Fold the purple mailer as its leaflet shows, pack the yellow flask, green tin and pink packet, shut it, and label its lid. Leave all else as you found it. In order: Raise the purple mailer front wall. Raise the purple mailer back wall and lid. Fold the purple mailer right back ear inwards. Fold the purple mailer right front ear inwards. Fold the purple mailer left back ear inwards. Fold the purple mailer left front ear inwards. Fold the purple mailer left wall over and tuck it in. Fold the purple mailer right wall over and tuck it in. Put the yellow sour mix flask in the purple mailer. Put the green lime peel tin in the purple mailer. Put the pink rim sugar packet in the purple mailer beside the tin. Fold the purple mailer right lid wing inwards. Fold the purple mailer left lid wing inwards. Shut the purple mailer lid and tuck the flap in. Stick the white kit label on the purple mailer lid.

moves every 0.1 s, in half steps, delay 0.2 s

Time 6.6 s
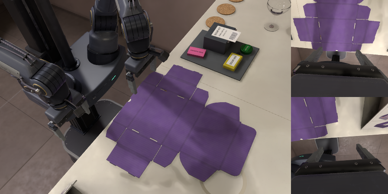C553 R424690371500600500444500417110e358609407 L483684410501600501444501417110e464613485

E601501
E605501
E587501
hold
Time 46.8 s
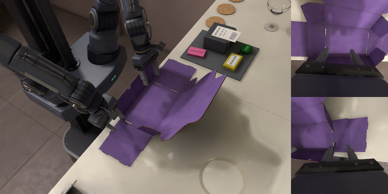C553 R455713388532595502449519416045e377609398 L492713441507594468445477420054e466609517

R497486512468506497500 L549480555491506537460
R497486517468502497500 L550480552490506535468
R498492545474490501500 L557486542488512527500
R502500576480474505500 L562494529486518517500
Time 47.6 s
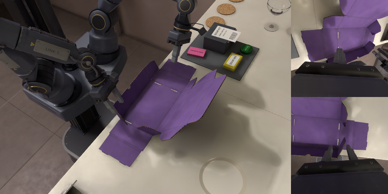C553 R455712409534591477472487405045e378607405 L517710454472585456438449441000e481618524

R499500503472418520500 L571518487482530489500
R497498499470414520500 L571524483484526490500
R497500499468414521500 L572542469490514493500
R498500505469418519500 L567552459
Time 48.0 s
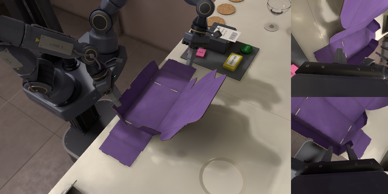C553 R455712410534592478524469408045e379607405 L530714451468582452425448459000e494628522

R500502539476434515500 L542538467499500498500
R501504574483454512500 L514514487
R502504596486462508500
R504508591488466508500
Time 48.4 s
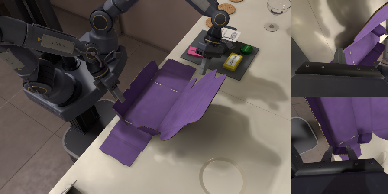C553 R456712417534592478566460436045e382607405 L540721445468582452423448462000e503637516

R510524555492478506500
R515540513 L497498499
R516548491
R514548487
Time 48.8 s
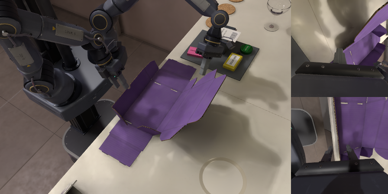C553 R458717429533592478577460451045e394607409 L540721446469582451423448462000e503637516

R514548487e554510517
R515544489
R510528493
hold
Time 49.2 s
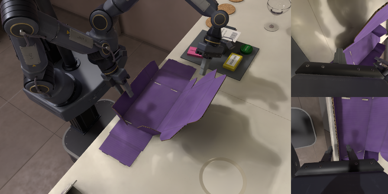C553 R461727427533592478577460450045e405609412 L540721445469582451423448462000e503636516

hold
R496498500499500498460
R497498499500500500460
R498500501500500500460
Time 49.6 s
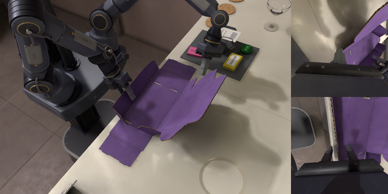C553 R462728426534591478577460450045e407610413 L540721445469582451423448462000e503637516

hold
R497500499500500500468
R497498499
hold
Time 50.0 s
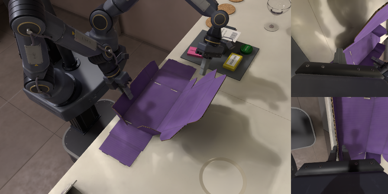C553 R462728426534592478577460450003e407610413 L540721445469582451423448462000e503637516

hold
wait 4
R497500497 L497498499
hold
hold
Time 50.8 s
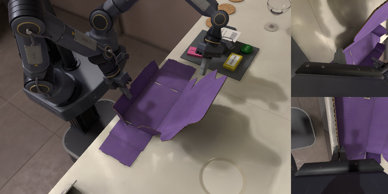C553 R462728426534592478577460450003e407610413 L540721445469582451423448462000e503637516

L497498499
hold
L498500496
L499518487
L498538477
L491548471
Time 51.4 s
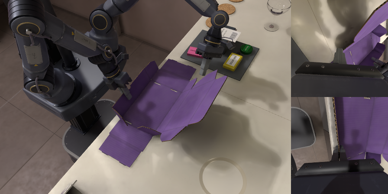C553 R462728426534592478577460450003e407610413 L540724444469582452424448462000e504637515

L479544472
L460524494501498497500
L447502513500496496500
L441482525501488497500
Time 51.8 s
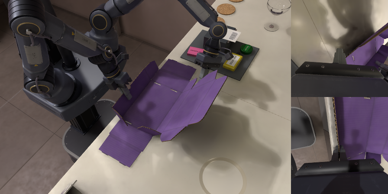C553 R462729426533592478577460450003e407610413 L536732440469582452423448462000e506640513

L436482523505480502500
R500500500501500497500 L432482511507474506500
L434482495508470507500
L440482484510466507500
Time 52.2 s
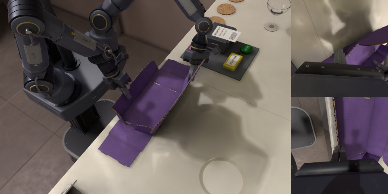C553 R462729426533592478576460450003e407610413 L525727444475583450429450451000e497630518

L447486476510466507500
L456490467510468508500
L461496458510472508500
L471504447511482504500
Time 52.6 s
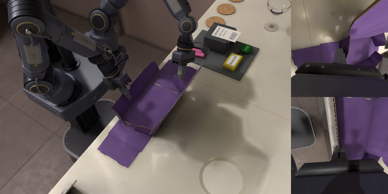C553 R462729426534591478577459450003e407610413 L514725438484586452448451430000e489622515

L480512446508492498500
L490510463
hold
hold
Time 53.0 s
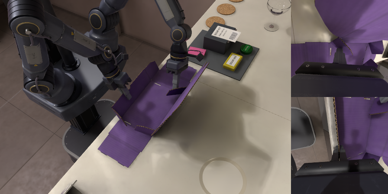C553 R462729426534591478577459450003e407610413 L510727430487588455452454425000e488622506

L498498501
hold
hold
L508486532
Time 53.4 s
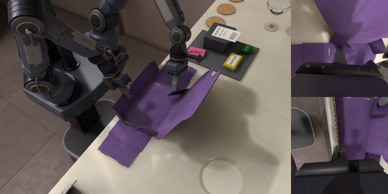C553 R462728426534591478576459450003e407610413 L510726430487588455452454425000e488622506

L515478566501502502500
L508486589502504510500
L491504592503508516500
L484514591503508516500
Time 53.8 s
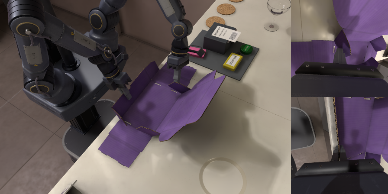C553 R462728426534591478577459450003e407610413 L512724443482588456452453426000e486620514

L479514593502508514500
L473512589
L471510590
L469510587
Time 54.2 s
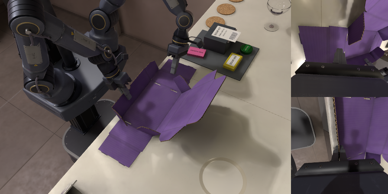C553 R462728426534591478577459450003e407610413 L508727462473586457453449428000e485620523

L465510586
L450508569
L432508553
L426508525
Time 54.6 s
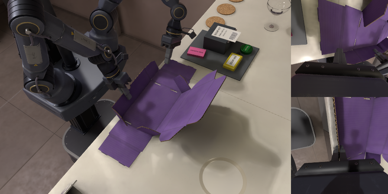C553 R462728426534591478577459450003e407610413 L499729478473586457453449428000e477617531

L432510496
L441512461
L455512439
L486500445
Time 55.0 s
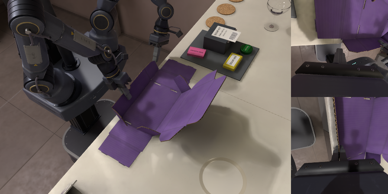C553 R462728426534591478577459450003e407610413 L486731475473586457453450428000e473615532

L519486460
L537476470
L538476467
L528478461500500500500
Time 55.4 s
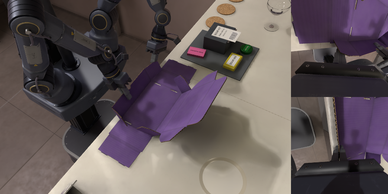C553 R462728426534591478576459450003e407610413 L489730467473586458453450427000e476615528

L519480454
L505484449
L496488449
L484492450
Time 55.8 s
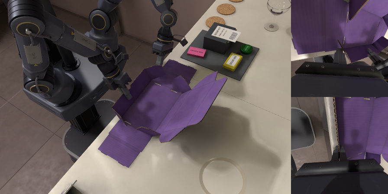C553 R462728426534591478576459450003e407610413 L494726457473587458453450427000e479616524

L474496453
L464502459
L459504468
L470504483
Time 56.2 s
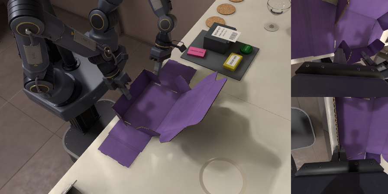C553 R462728426534591478576459450003e407610413 L488726448473587458453450427000e480616519

L492500497
L531494525
L565488552
L588488563
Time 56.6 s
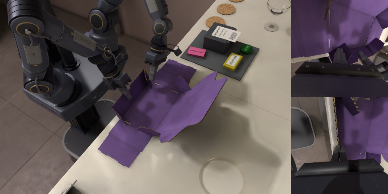C553 R462729426534591478577459450003e407610413 L488726448473587458453450427000e480616519

L585488562498498501500
L563488561495486502500
L538484564488474503500
L522484563486468504500
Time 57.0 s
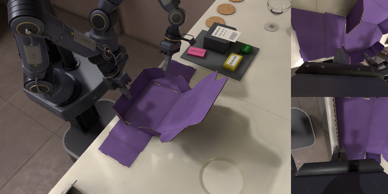C553 R462729426534591478577459450003e407610413 L505723461474585455456448427000e480617526

L522484563485464505500
L522484563485464505500
R497498499 L523484564484466503500
R497492499504500498500 L521484565485466505500
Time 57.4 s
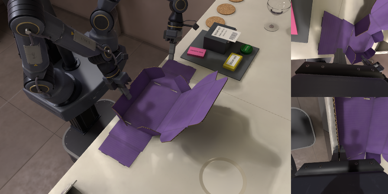C553 R462728426534591478577459450003e407610413 L510720474484579441477439425000e473615533

R497484497508500494500 L522488563486466504500
R496480495512500492500 L521510556488472503500
R496482495512500492500 L518536544492482502500
R498488496 L510570526496490502500
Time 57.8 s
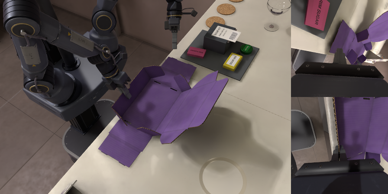C553 R461726425537591483575460448003e402609410 L515720488497571430497430429000e470615537

R497494499503500497500 L502588508
L497562499500500500500
L496524500
hold
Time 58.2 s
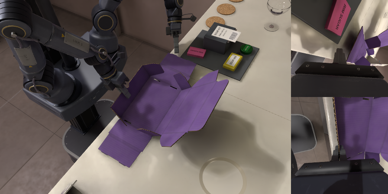C553 R461725425539591485575460447003e399608409 L517734490499570429499429430000e481623540

hold
L486498480
L474498463
R498498501502500499500 L468498453
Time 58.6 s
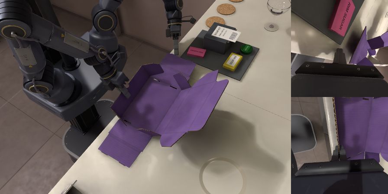C553 R461725425539591485575459447003e399608409 L515734488499570429499429430000e481622540

R498500501 L469494457
R499506503496500502500 L476470467
R499514503494500505500 L482446475
R500516504490500507500 L484434479
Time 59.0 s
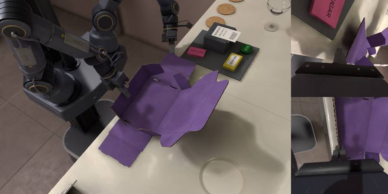C553 R461725425538591484575459448003e400608410 L510731480499571429499429429000e479620538

R499516503490500507500 L481434473
R499512503 L476438467
L474444461
R497500499 L469450457
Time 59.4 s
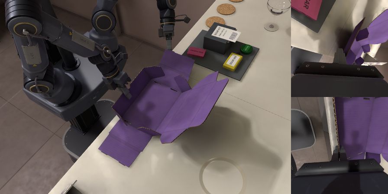C553 R462728426534591478576459450003e407610413 L506717474499571429499429429000e466613536

L468454453
L465462448
L466470450
L476482467
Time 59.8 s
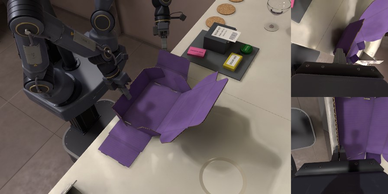C553 R462728426534591478577460450003e407610413 L500709464499571430499429429000e457609536

L491494491
L513512523
L529526548
L535538559
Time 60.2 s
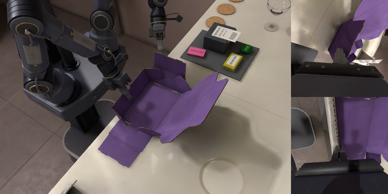C553 R462728426534591478577460450003e407610413 L499708463499571429499429429000e456609536

L534548555
L529558548
R498500501498500501532 L525558541
L513538525
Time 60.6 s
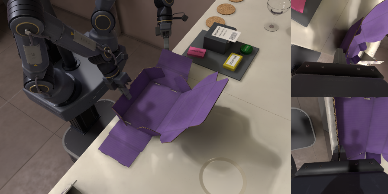C553 R462728426534591478577460450003e407610413 L506718474499570429499429430000e466613536

hold
L496500502
hold
hold
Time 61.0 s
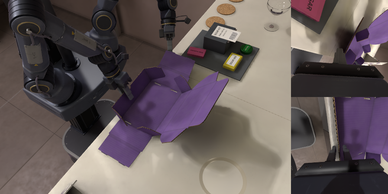C553 R462728426534591478577459450035e407610413 L508723478499570429499429430000e471615537

R496492502
R484462509
R472428515502500499540
R468418512503500501540
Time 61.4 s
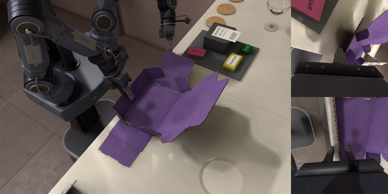C553 R461726427534591477577459450035e404609412 L509723478499571429499429429000e471615537

R473424499504500505540
R490452463508500514540
R507476429513500523540
R516490409516500526540
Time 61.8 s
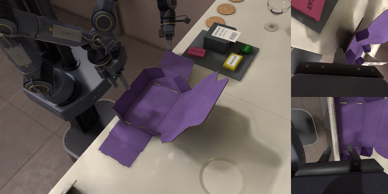C553 R456711426530593481578464449070e386607406 L508723478499570429499429430000e471615537

R517490407516500526500
R515490407516500526500
R516490409515500524500
R525494414514498522500
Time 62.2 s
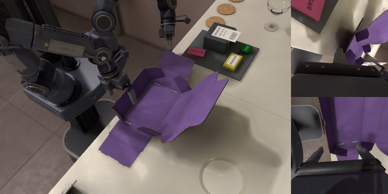C553 R460709407512599492583486446110e388609399 L508723478499571429499429429000e471615537

R536500420513498518500
R553510434508500512500
R562516448503500507500
R545514468
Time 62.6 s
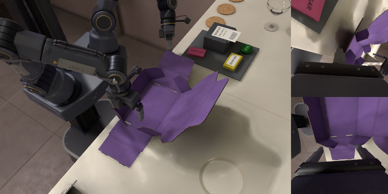C553 R470710389498600502584503446110e399614392 L508723478499571429499429429000e471615537

hold
hold
hold
hold
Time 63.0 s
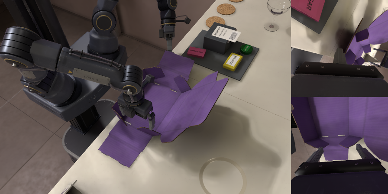C553 R474711386497600502584504446110e405617390 L508723478499571429499429429000e471615537

hold
L500500500
hold
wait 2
R495506498502500504500
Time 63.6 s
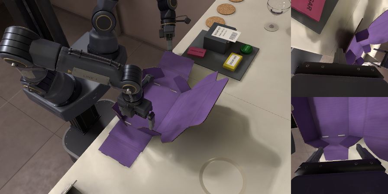C553 R474711386497600502584503446110e405617390 L509723478499571429499429429000e471615537

R489516496502500505500
R491520495
R495516498503500501500
R496510502
R493508503500500500500
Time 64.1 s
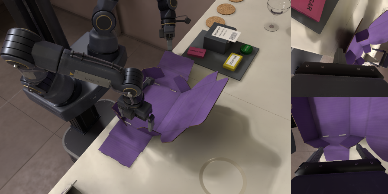C553 R473714386495600503584506446110e407619389 L509723478499571429499429429000e471615537

R483506510
R471508518501500502495
R465512520
R467514519501498502488
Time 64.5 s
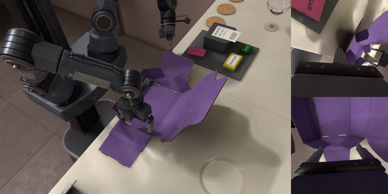C553 R471715387496600503584505446110e405617390 L509723478499571429499429429000e471615537

R479516512499498498500
R492512506498500496500 L498494496500502500500
R496510502499500498500 L495476478500514500500
L492456462500528500520
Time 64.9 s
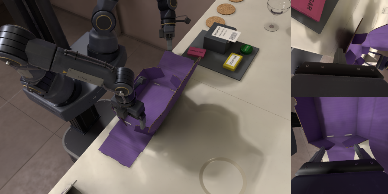C553 R466716389498600502584503446097e401616391 L508723478499571429499429429000e471615536

L492454458500536500500
L492464464500538500540
L495474469500532500500
L497482475500526500500
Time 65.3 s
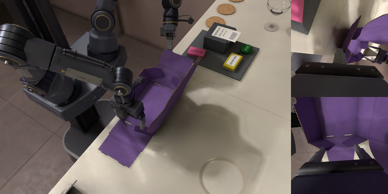C553 R466717389498600501584502446097e401616391 L507715470482571432483429431016e471614534

L497486479498520501500
R498508501500500500490 L497488479499520498520
L496490477501518497500
R498508501501500502476 L496490473504518498500
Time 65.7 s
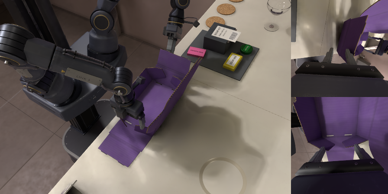C553 R466717389498600501584502446097e401616391 L507712466472571435473429435046e475616532

R496510502 L497492475505518498500
R496510502502500504466 L496492477506518495500
R496508502 L496494486
R498506501500500500485 L496496495502504499500
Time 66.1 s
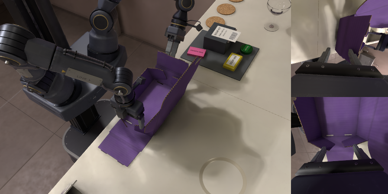C553 R466718389497600501584503446068e402616391 L507711461465574442461432437060e478617529

R498508501498498496500
R499510498
R499512498498500495500 L497500499
R500514500498500495500
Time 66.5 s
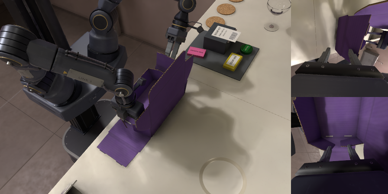C553 R467718389499600501584502446052e402616390 L506710460464574444460433437060e478617529

R500514500498500496500
hold
hold
hold
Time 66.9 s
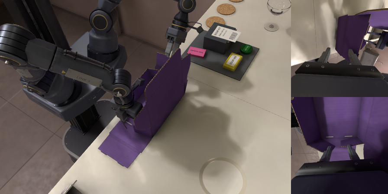C553 R467720389502600499584498446052e402616391 L506710460464574444460433437060e479617529

L527506505498506501500
R500506500501502502500 L551516514496512502500
R501500502502508504500 L552524522495510502500
R502494505505512506500 L532524527
